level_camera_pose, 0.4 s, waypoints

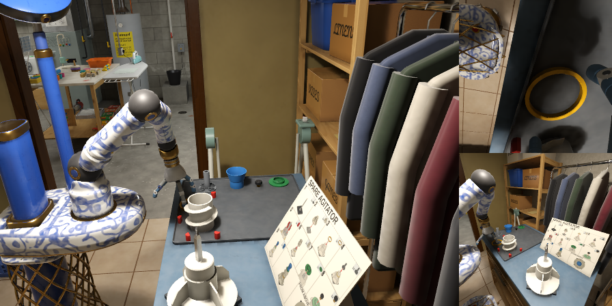R -231 761 1330, 14 99 -3, 97 -14 -18, 142, tips 0 -111 126, 63 36 147, -63 36 147. Base. Camera 803, -2 39 92, 100 4 0
R442690583514599497597486482142t500500500i500500500m500500500 B500500500

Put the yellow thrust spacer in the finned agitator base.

R442697583514599497597486482142m500500499
